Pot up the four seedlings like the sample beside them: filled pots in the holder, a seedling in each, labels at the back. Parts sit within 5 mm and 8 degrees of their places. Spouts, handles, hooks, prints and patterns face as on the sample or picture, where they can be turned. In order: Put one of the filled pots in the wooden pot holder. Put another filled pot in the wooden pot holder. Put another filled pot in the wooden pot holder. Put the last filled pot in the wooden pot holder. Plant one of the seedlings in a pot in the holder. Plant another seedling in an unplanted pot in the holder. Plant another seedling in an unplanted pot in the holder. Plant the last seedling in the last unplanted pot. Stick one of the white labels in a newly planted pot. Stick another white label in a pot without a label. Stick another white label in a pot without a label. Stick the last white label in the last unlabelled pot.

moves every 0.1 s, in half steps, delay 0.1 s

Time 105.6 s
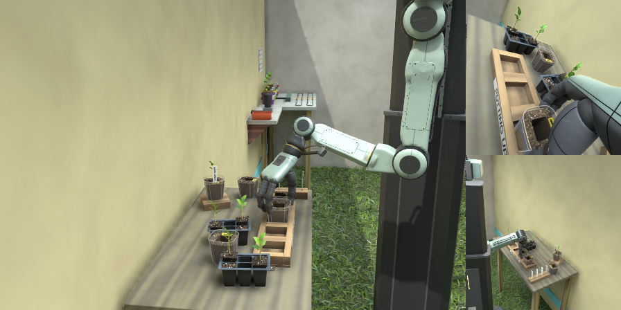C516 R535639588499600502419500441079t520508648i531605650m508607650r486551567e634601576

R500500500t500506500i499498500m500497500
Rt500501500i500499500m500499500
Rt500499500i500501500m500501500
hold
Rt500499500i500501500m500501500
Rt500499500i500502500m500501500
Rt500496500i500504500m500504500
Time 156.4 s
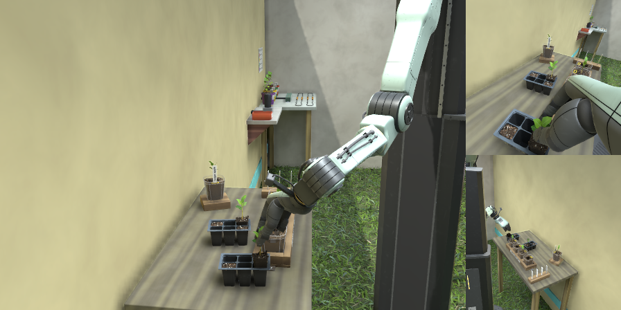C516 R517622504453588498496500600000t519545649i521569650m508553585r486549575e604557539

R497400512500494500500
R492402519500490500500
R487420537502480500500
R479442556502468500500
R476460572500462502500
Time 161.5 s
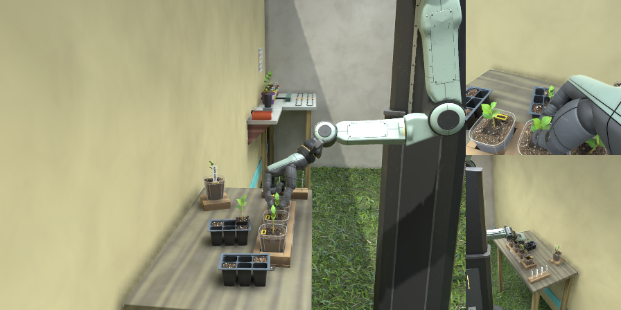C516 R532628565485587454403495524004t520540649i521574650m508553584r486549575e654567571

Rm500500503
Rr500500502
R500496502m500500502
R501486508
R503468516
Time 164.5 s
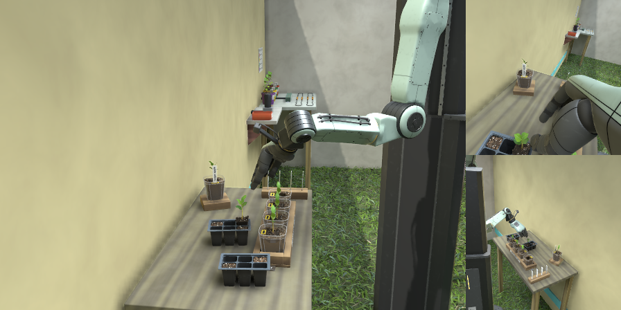C516 R516612569453588503507500600013t520534649i520579650m508553589r487548579e623568570

R478540502t500503499i501496499m500500498r500500499
R472552502t500501500i500498500m500500501r500500501
R472556502500502500500t500501500i500498500m500500501r500500501
R472550500t500502500i500498500m500500499r500500499
R478540500t500501500i500499500m499500500r501500500
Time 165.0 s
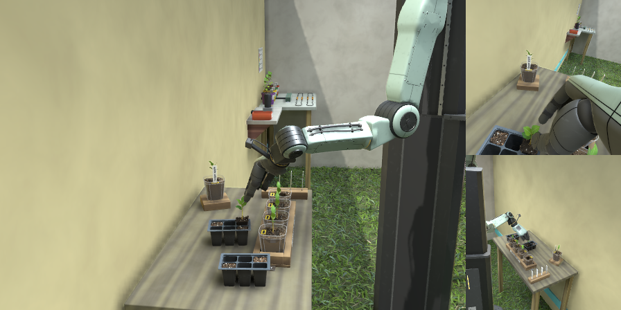C516 R509625570453588504508500600008t519536648i521575650m508552590r487548580e615566567

R486528501t500501500i500498500r500500499
R494514499i500501500m500500501r500500501
R498502500
hold
hold
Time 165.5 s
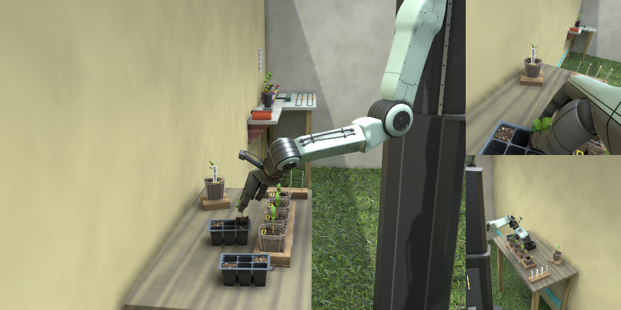C516 R506630570453588504508500600007t520538648i521575650m508553589r487548580e613566566

Rt500501500i500499500
Rt500504500i500496500
Rt500504500
Rt500504500i501496500
Rt500504500i501496500
Rt500504500i501496500
Rt500504500i500496500
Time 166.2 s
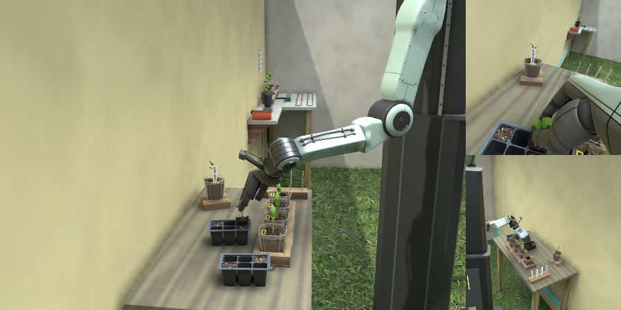C516 R506630570453588504508500600000t520543649i522570650m508553589r487548580e613566566

Rt500502499i500498499m500500499r500500499
Ri500498499m500500497r500500497
Rm500500496
Rt500503499i500497499r500500497
hold
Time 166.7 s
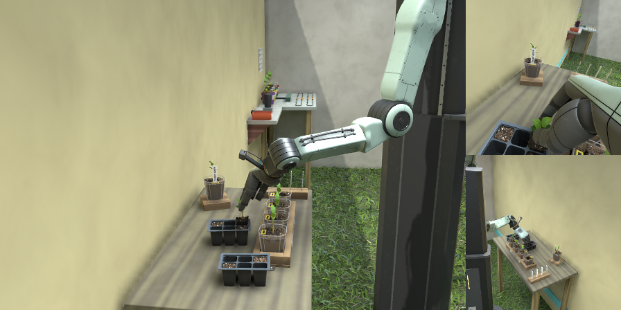C516 R506630570453588504508500600000t519543648i522568650m508553587r487549577e613566566

hold
R500482500
R500458500
R500424500m500500498r500501499
R502400504500496500500
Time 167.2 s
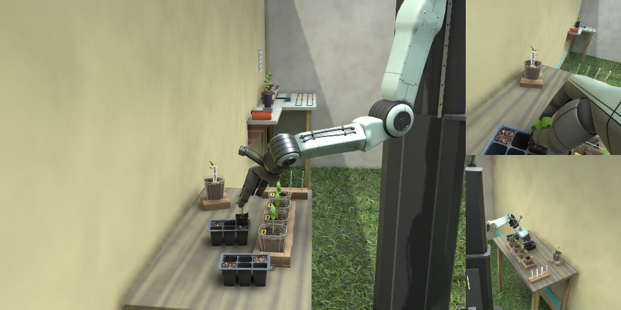C516 R506624570453588504508500600000t519544648i522568650m508553585r487549576e614566567

R508404521500484500500
R517420538500470500500
R522436548500462500500
R524460554500456500500
R523482556502454500500
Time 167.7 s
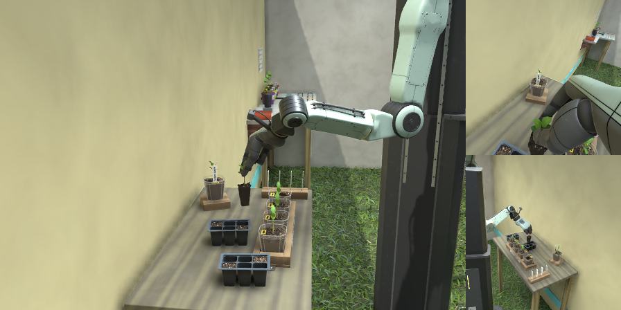C516 R509601577454589492484501599000t519544648i522568650m508553584r487549575e628568573

R524492554502454502500
R522494550500458502500
R520496548500462502500
R518496546500462502500
R516496544500464500500
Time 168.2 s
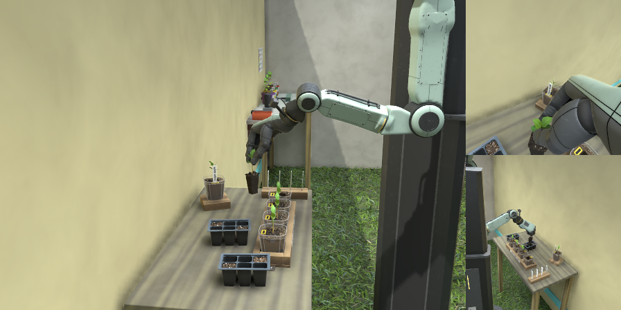C516 R515599589460588475449501586000t519544648i522568650m508553584r487549575e641568575

R516496544502464500500
R518498544502464502500
R518498544500464502500
R517498542500464500500
R516498544502462500500
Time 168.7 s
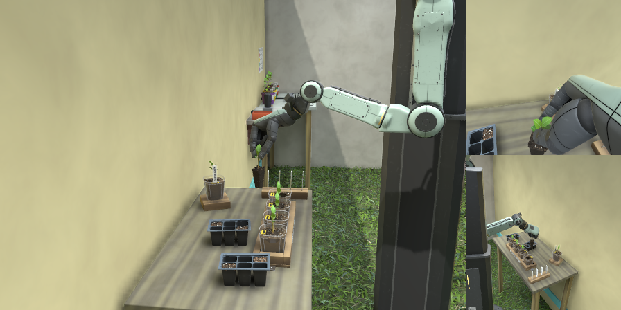C516 R520599601470588463422500563000t519544648i522568650m508553584r487549575e641568573

R518502550502456500500
R520506554500452498500
R518514548500458498500
R511526531500474500500
R507526513500488500500
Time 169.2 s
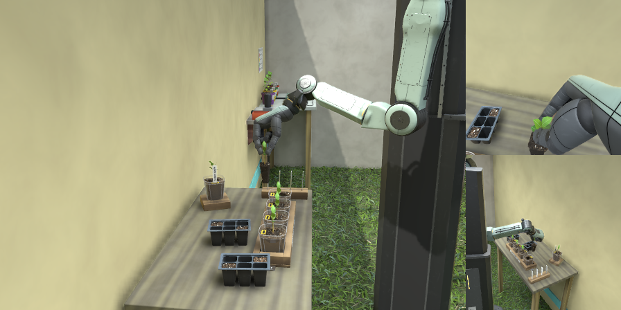C516 R526601615488588455403500526000t519544648i522568650m508553584r487549575e627568582

R504514502
hold
hold
hold
R514502497
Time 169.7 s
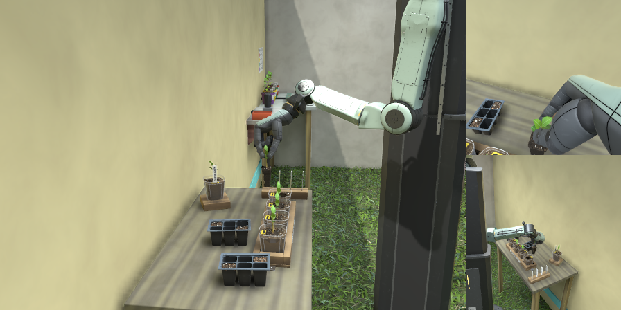C516 R527604615489588454403500523000t519544648i522568650m508553584r487549575e627568583

R531506495500500502500t501502500
R549512492499502506500
R559520491499504506500
R545540494500502504500
R520558498
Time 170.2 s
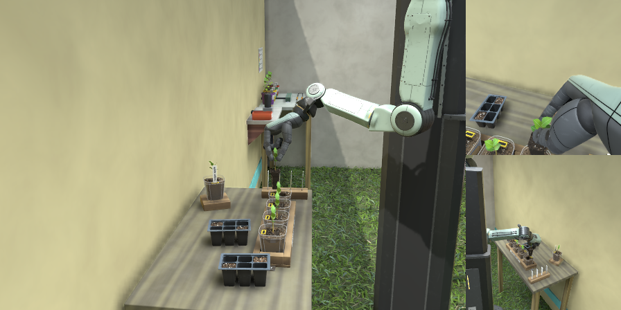C516 R538607614485588454403497525000t520544649i522568650m508553584r487549575e636569575

R504566500
R500564500
R500554500
R502542500
R502532500
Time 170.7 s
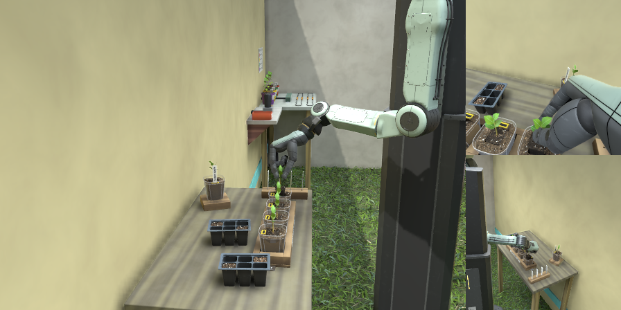C516 R539624614485587454403497524000t520544649i522568650m508553584r487549575e636569575

R500524500
hold
R500502500
hold
hold
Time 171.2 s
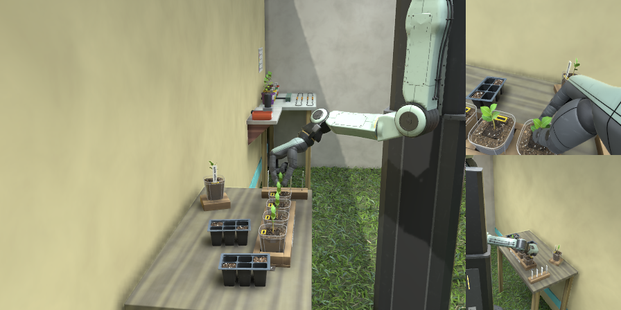C516 R539628614485588454403496524000t520544649i522568650m508553584r487549575e636569575

Ri500498500
Rt500501500i500499500
Rt500499500i500501500
hold
Rt500499500i500501500
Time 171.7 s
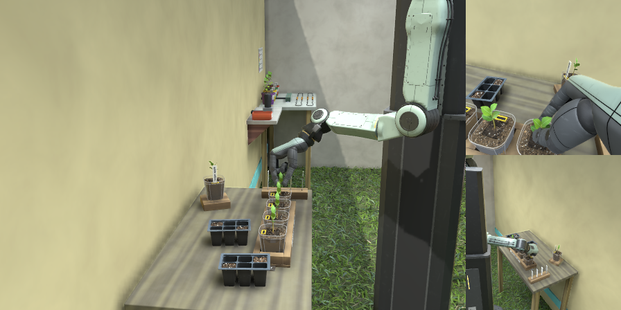C516 R539628614485588454403496524000t520543649i522569650m508553584r487549575e636569575

Rt500498500i500502500
Rt500496500i499503500
Rt500493500i499507500m500500502r500500501
Rt500493500i499508500m500500503r500499503
Rm500499504r500499504
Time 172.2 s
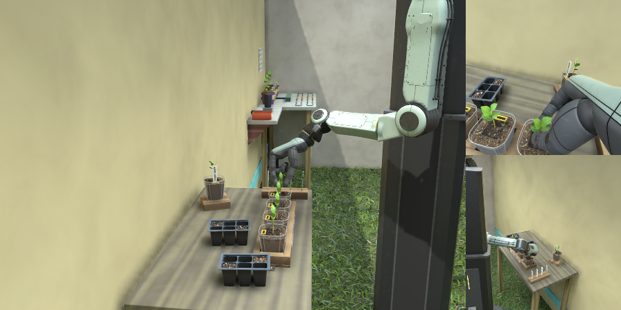C516 R539628614485588454403496524007t519537649i521574650m508553585r487549575e636569575

Rm500500503
Rt500499500m500500502r500500502
R500498500m500500502
R499486508
R501468516
R503440530
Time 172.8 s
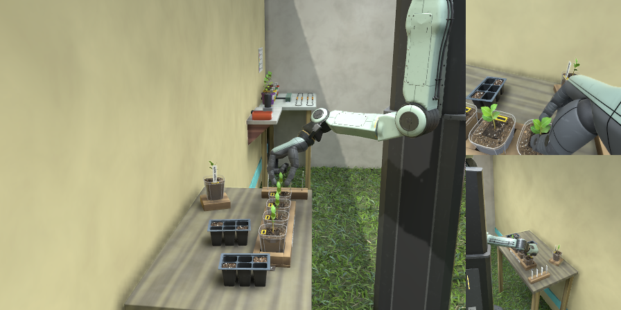C516 R539627614485588454403496524012t519534649i521578650m508552589r487549579e636569575

R505418533
R500408502500500498500
R493414459
R489446417498500498500
R485480390498502496500
